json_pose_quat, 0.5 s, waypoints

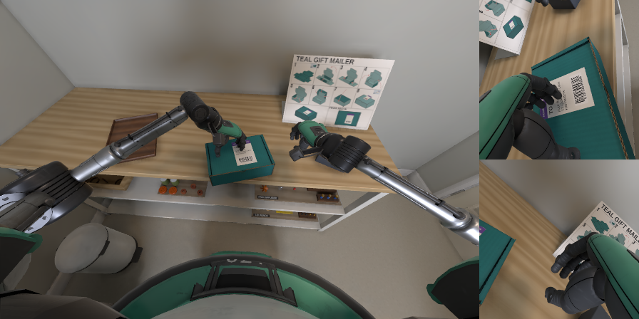R 488 -173 151, 37 7 -93, 91 15 38, 21, tips 16 28 125, 21 64 125, 4 64 125, -12 65 121, -27 66 110. L 467 55 119, -3 12 -99, -52 84 12, 75, tips 15 -2 124, 21 -92 126, 4 -91 125, -13 -92 122, -28 -93 108. Base. Head 2 50. Camera 102 3 560, 60 3 -80, 4 -100 0
{"right": {"position": [0.488, -0.173, 0.151], "rotation": [0.119, 0.633, 0.750, 0.150], "gripper": 0.021, "thumb": [0.016, 0.028, 0.125], "index": [0.021, 0.064, 0.125], "middle": [0.004, 0.064, 0.125], "ring": [-0.012, 0.065, 0.121], "little": [-0.027, 0.066, 0.110]}, "left": {"position": [0.467, 0.055, 0.119], "rotation": [0.002, -0.272, 0.960, 0.062], "gripper": 0.075, "thumb": [0.015, -0.002, 0.124], "index": [0.021, -0.092, 0.126], "middle": [0.004, -0.091, 0.125], "ring": [-0.013, -0.092, 0.122], "little": [-0.028, -0.093, 0.108]}, "base": [0.000, 0.000, 0.000], "head": [0.043, 0.873]}

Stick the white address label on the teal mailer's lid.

{"right": {"position": [0.487, -0.173, 0.152], "rotation": [0.119, 0.633, 0.750, 0.151], "thumb": [0.015, 0.028, 0.125], "ring": [-0.011, 0.065, 0.121]}, "left": {"position": [0.478, 0.036, 0.094], "rotation": [0.003, -0.272, 0.960, 0.061], "middle": [0.004, -0.092, 0.125], "ring": [-0.013, -0.093, 0.122]}}
